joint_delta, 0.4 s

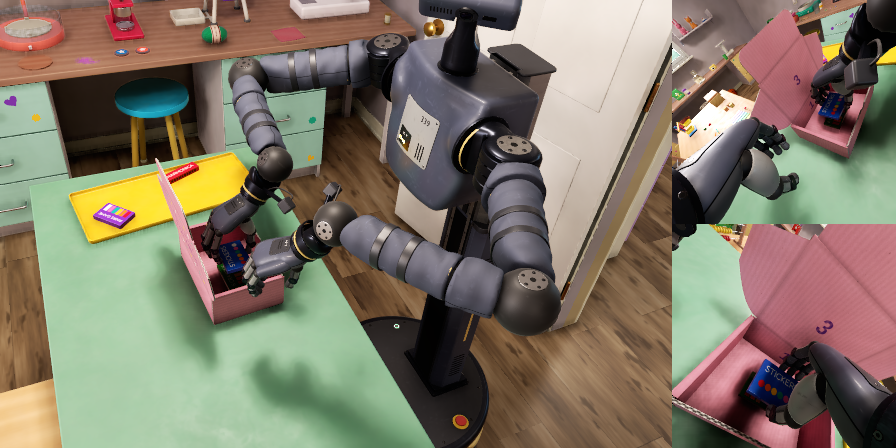R joints 78 28 -94 112 39 -81 86, 514 -37 929, 0 0 -100, 100 5 0, 52, tips 15 10 124, 21 78 125, 4 78 125, -13 77 121, -27 74 109. L joints 90 61 -92 120 76 -52 34, 489 159 1024, -7 -12 -99, -85 53 0, 37, tips 15 -21 124, 21 -73 125, 4 -73 125, -13 -73 122, -28 -75 109. Torso joints 724. Base. Camera 780 917 1853, -36 -67 -64, -91 42 7

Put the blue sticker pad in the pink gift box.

R463493466470448539519486t500512499i500492499m500496499r500498500l500500500 L501500501500501499500499t500500500i500501500m500500500r500500500l500500500 T499 B500500500
